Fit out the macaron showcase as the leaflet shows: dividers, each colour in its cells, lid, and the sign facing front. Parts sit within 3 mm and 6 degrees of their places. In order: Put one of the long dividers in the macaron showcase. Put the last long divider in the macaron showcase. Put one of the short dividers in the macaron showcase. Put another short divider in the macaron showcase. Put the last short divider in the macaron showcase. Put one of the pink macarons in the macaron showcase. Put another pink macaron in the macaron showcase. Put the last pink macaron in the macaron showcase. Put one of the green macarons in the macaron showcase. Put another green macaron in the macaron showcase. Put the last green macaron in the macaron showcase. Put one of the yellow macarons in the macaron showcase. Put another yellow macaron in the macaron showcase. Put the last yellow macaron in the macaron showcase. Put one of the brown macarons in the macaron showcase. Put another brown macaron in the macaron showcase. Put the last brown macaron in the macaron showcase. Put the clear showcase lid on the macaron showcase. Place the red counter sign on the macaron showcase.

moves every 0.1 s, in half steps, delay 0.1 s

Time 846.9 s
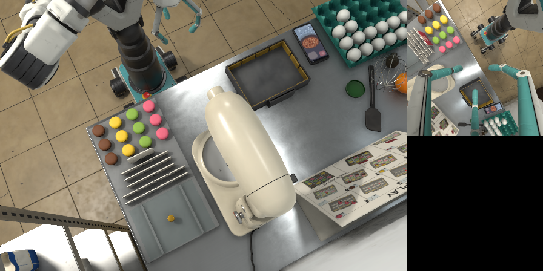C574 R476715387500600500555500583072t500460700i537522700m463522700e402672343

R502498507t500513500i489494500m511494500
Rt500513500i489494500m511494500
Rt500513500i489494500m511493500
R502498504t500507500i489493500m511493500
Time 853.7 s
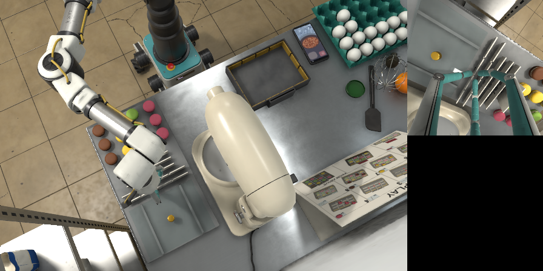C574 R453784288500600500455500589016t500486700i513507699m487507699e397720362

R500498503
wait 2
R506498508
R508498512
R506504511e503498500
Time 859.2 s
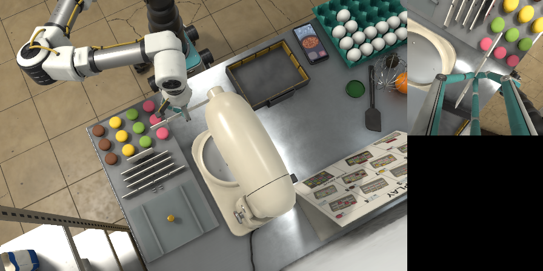C574 R478770349501600501455500589000t500493698i504503699m496503699e388712364

R605496578503500500500
R616496564
R624496549503500500500
R626496543e618492505
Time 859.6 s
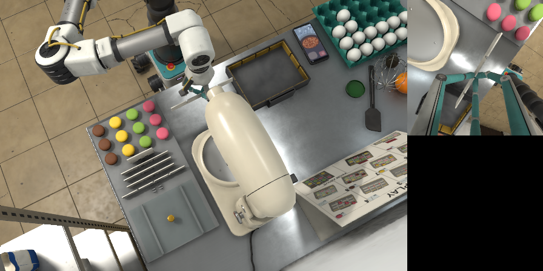C574 R495769364500600502455499589000t500493698i504503699m496503699e404709363

R628496542501500499500e617492513
R627496539e615492520
R627494539500500497500
R626496540
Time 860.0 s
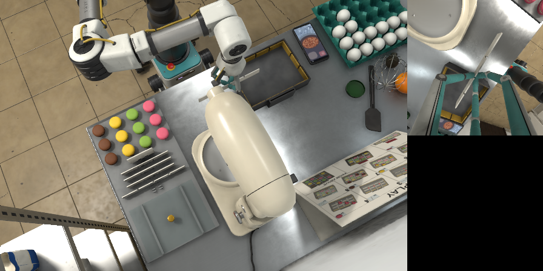C574 R517769371500600503455497589000t500493698i504503699m496503699e426707365

R620498538
R613500537e605502543
R599502532500500497500e589500542
R580506525
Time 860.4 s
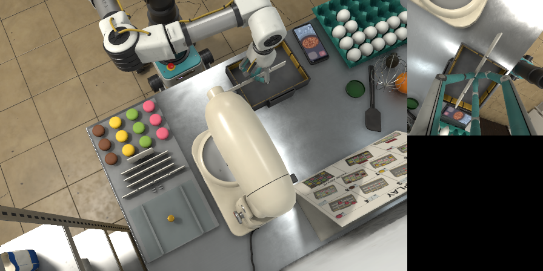C574 R539769377500600504455497589000t500493698i504503699m496503699e447707371

R554516518
R533526511
R516528506
R506526505
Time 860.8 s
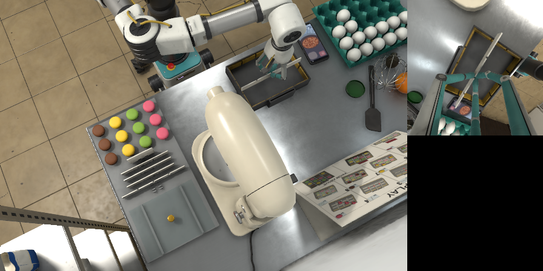C574 R550772380501600504455497589000t500493698i504503699m496503699e458708377

R502520504
R500514503
hold
R500502503
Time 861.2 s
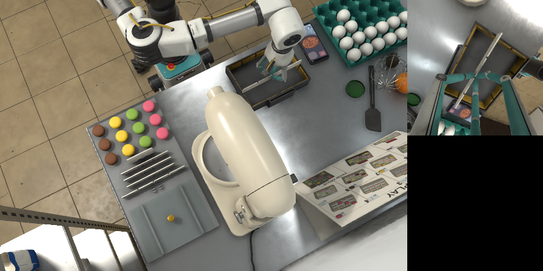C574 R551776381502600504455497589000t500493698i504503699m496503699e458711376

hold
hold
hold
R503498503501500501500
R507502501506500503500
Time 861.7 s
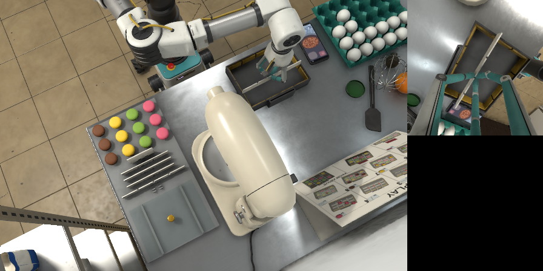C574 R551777381502600504455497589000t500493698i504503699m496503699e458711376

R511504502507500504500
R513506504509500503500
R509506505
R504508504
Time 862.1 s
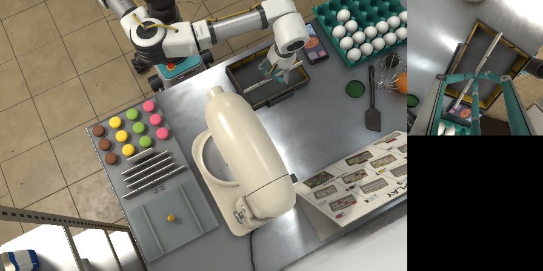C574 R553778381500600508455493589000t500493698i504503699m496503699e461712378

R499508501
R494506500
R494504500500500503500
R499506501499500504500
